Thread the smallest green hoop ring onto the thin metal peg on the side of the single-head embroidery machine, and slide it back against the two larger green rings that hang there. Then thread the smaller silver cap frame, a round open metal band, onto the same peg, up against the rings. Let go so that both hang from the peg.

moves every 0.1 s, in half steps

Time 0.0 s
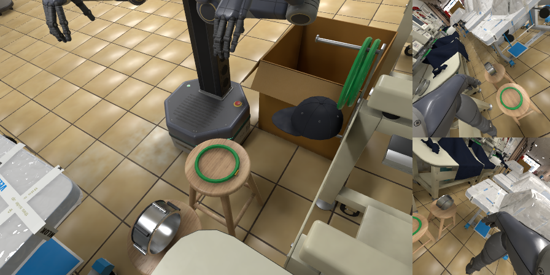C551 R399582433512599493464498407096t515488623i521606624m504606625r487607622l472604602e355578504 L508594408500600500557500582096t515512623i521394624m504394625r487393622l472396602e567600455

R500498502 L500498502t500499500i500501500m500501500r500501500
L498502502t500491501i500509501m500509500r500509500l500507504
L496506501498498502500t500489501i500513501m500512500r500512500l500509505
R499500504 L494516499498496502500t500485501i500514501m500512500r500512500l500509504
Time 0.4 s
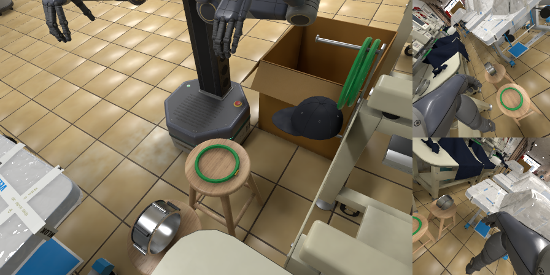C551 R399582433512599493464498407096t515488623i521606624m504606625r487607622l472604602e355578504 L508595408500600499557501582083t515503624i521406625m504404625r488403622l472403606e567601455

L491526496496494501500t500487500i500512500m500512500r500512500l501510504
L488538491495490503500t500488500i500511500m500512500r500512500l501508503
L484548488495486505500t500487500i500511500m500512500r500512500l500513502
L481560486492484507500t500488500i500512500m500512500r500512500l500512500e501548513
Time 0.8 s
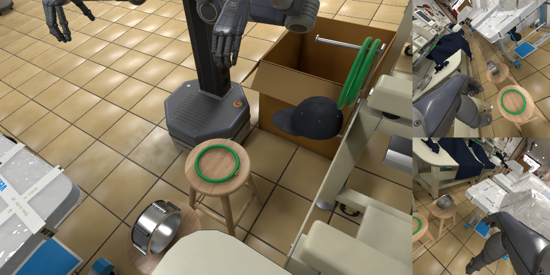C551 R399583433511599493464498407096t515488623i521606624m504606625r487607622l472604602e355578504 L504605405497600496549505587053t515487624i521420626m504418625r488418622l473417610e567608456

L477568483490484508500t500490500i500507500m500511500r500511500l500509499e496564509
L475574484490482508500t500498500i500506500m500505500r500505500l500502499e482584496
L471576484488482508500t500498500m500504500r500504500l500504500e471592492
L473578482488482508500t500501500i500502500m500501500e464600498
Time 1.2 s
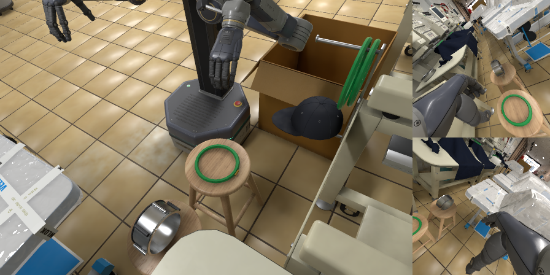C551 R399583433511599493464498407096t515488623i521606624m504606625r487607622l472604602e355578504 L499621400492599487537515592039t515481624i521427626m504427625r488426622l473424609e564625457

L475578484490480508500t500490498i500506499m500504499e458602505
L475580491491480506500t500498500i500501500m500501500e446608515
L477580495489480506500t500492499i500504499m500503500e429620528
L478580499488480508500t500503500i500497500m500499500e420620550
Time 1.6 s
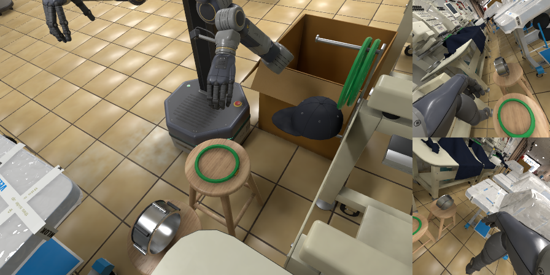C551 R399583433511599493464498407096t515488623i521606624m504606625r487607622l472604602e355578504 L493639397489597479522523595030t515475624i521431625m504429625r488427622l473426609e552650460

L481582504490480508500t500502500m500499500e416606578
L486568507491482506500t500504501e425580582
L490544508493488503500e433556564
L492532507495490503500e422550549
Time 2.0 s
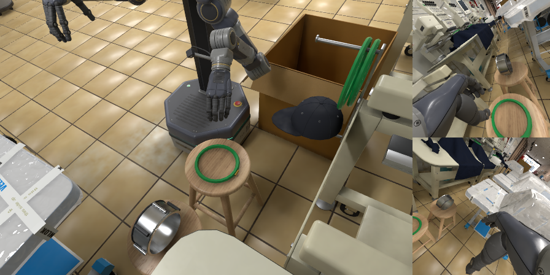C551 R399582433511599493464498407096t515488623i521606624m504606625r487607622l472604602e355578504 L490652398487595472510530595036t515479624i521428625m504428625r488427622l473426609e535668476

L492528507495492503500e383556553
L492528507495494503500e343552557
L494530507495492503500e322532560
L494532507497492503500e313506561
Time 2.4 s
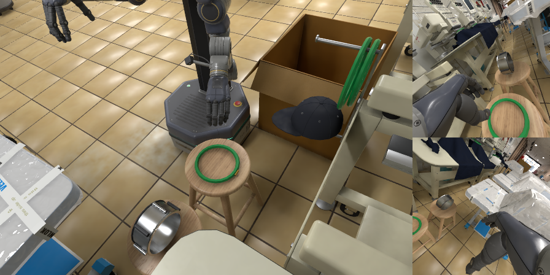C551 R399583433512599493464498407096t515488623i521606624m504606625r487607622l472604602e355578504 L488659399487594468503533594036t515479625i521428625m504428625r488427622l473426609e504678488

L492532507495492503500e330482558
L492534509496492501500e363466559
L492536510498492502500e402462557
L492540510497490503500e429460563
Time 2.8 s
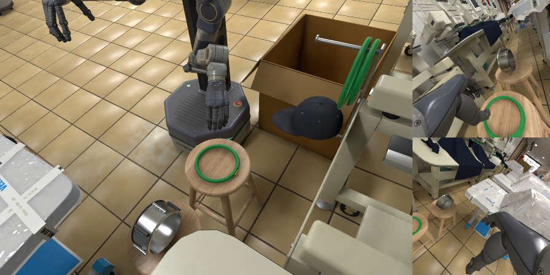C551 R399582433512599493464498407096t515488623i521606624m504606625r487607622l472604602e355578504 L487667400487593464497535593036t515479625i521428625m504428625r488428622l473426609e473672501

L490550510495488505500e449456575
L489554512493488505500e458452573
L490548510493488505500e465456558
L492536509495490503500
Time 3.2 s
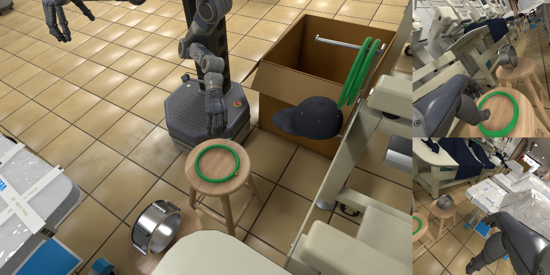C551 R399583433512599493464498407096t515488623i521606624m504606625r487607622l472604602e355578504 L484677402487590459487539591036t515479625i521428625m504428625r488428622l473426609e463663516

L495522505498494502500
L499512504498496502500
hold
L500500500
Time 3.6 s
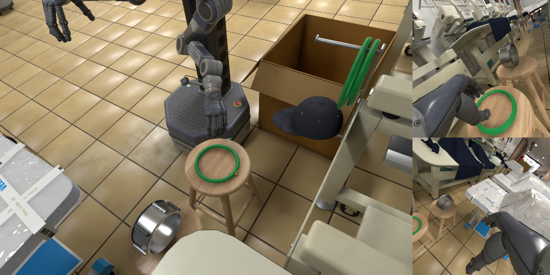C551 R399582433512599493464498407096t515488623i521606624m504606625r487607622l472604602e355578504 L484680403488590458485540590036t515479625i521428625m504428625r488428622l473426609e462660519

hold
hold
L502504500504502499500
L502512500511504498500
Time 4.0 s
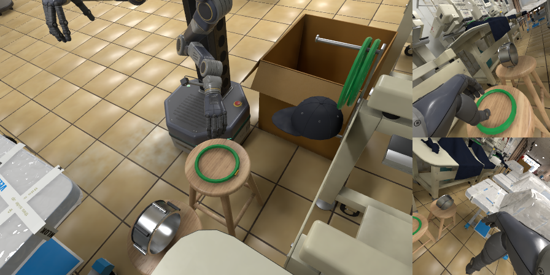C551 R399582433512599493464498407096t515488623i521606624m504606625r487607622l472604602e355578504 L484681403488591460486538591036t515479625i521428625m504428625r488428622l473426609e462660518

L504522499519506496500
L505530497526508495500e529536459
L505536497530510492500e555548454
L504540499532512493500e574552450
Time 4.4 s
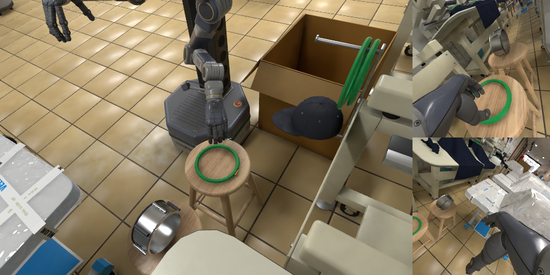C551 R399583433512599493464498407096t515488623i521606624m504606625r487607622l472604602e355578504 L485688403490597480493520598036t515479625i521428625m504428625r488428622l473426609e468667510

L506542499530510492500e582546452
L507542497528510492500e579536455
L504540499522506494500e556522469
L502536500513504499500e527510487
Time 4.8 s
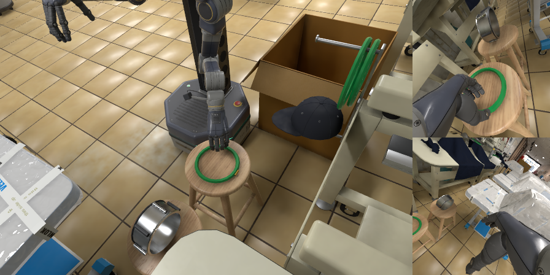C551 R399583433512599493464498407096t515488623i521606624m504606625r487607622l472604602e355578504 L486698403494600499500501600036t515479625i521428625m504428625r488428622l473426609e484675501

L502528500504502499500
L502516500
L500508502500500500500
hold
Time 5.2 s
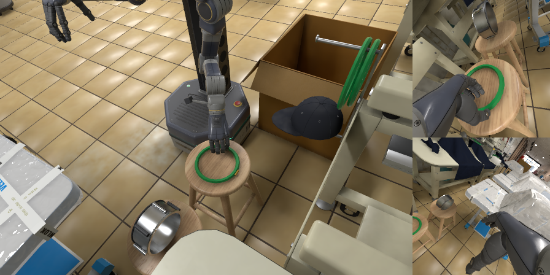C551 R399583433512599493464498407096t515488623i521606624m504606625r487607622l472604602e355578504 L486701403495600500500500600036t515479625i521428625m504428625r488428622l473426609e484675502

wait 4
L502496502
hold
hold
L500500500
hold
hold
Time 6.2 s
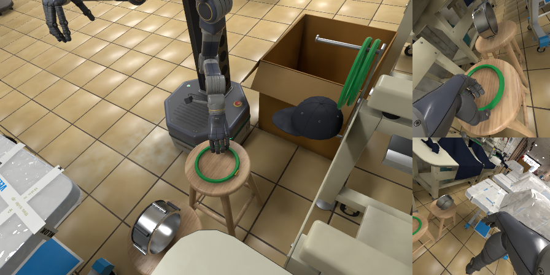C551 R399583433512599493464498407096t515488623i521606624m504606625r487607622l472604602e355578504 L486701403495600500500500600036t515479625i521428625m504428625r488428622l473426609e484675502

L500502502
L497508503
L497510503
L500510502
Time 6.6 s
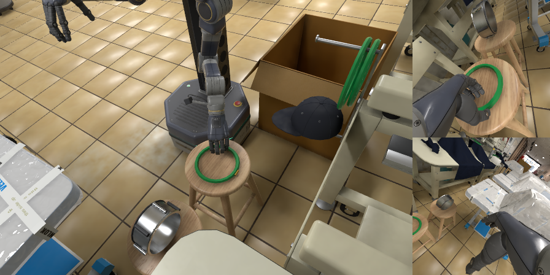C551 R399583433512599493464498407096t515488623i521606624m504606625r487607622l472604602e355578504 L485702404494600500500500600036t515479625i521428625m504428625r488428622l473426609e483675503

L502508500
L502508500
L500510500
L500510502
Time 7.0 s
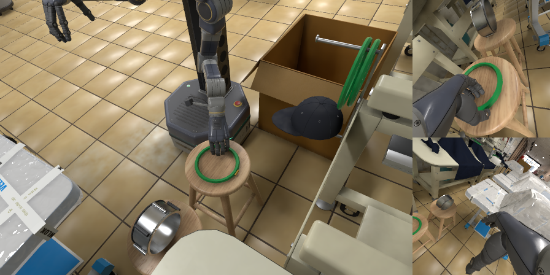C551 R399583433512599493464498407096t515488623i521606624m504606625r487607622l472604602e355578504 L486705403495600500500500600036t515479625i521428625m504428625r488428622l473426609e482675503

L500508502
L500508500
L500512502
L500500502500500500500
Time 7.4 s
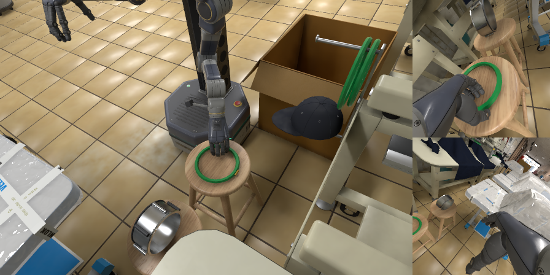C551 R399582433512599493464498407096t515488623i521606624m504606625r487607622l472604602e355578504 L486705403495600500500500600036t515479624i521428625m504428625r488428622l473426609e482674504

hold
L500500500m500500501
hold
hold
hold
